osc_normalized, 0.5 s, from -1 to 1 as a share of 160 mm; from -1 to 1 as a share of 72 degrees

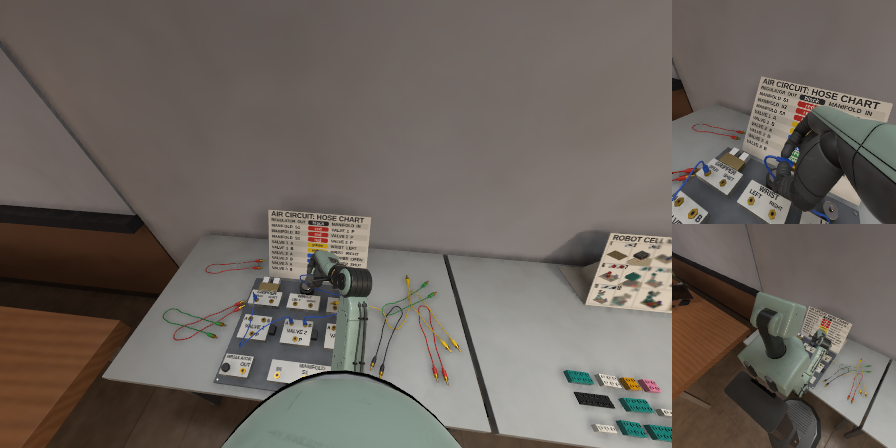R 552 119 211, 3 52 -85, 99 7 8, 0, tips 22 41 129, 24 67 132, 8 54 75, -13 52 67. Base. Head 3 44. Camera 112 4 889, 72 4 -70, 5 -100 0

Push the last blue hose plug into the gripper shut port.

[0.000, 0.000, 0.000, 0.000, 0.000, 0.000, 1.00, 0.000, 0.000, 0.000, 0.000, 0.000, 0.000, 0.000, 0.000, 0.000, 0.000, 0.000, 0.000, 0.000, 0.000, 0.000, 0.000, 0.000]
